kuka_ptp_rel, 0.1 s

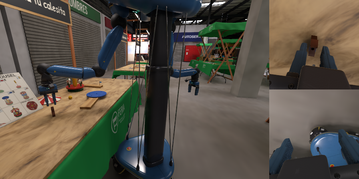R joints 96 -1 95 0 -94 4, 42 -562 771, 0 0 -100, -98 18 0, 94. L joints 90 21 80 0 -101 -78, 76 696 845, 0 0 -100, 21 -98 0, 30. Torso joints 708. Base. Camera -838 506 1168, 87 -39 -28, -41 -91 1

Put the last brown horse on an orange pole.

L: PTP_REL {A1 -0.02, A2 -0.04, A3 -0.69, A4 -0.01, A5 0.72, A6 0.02}
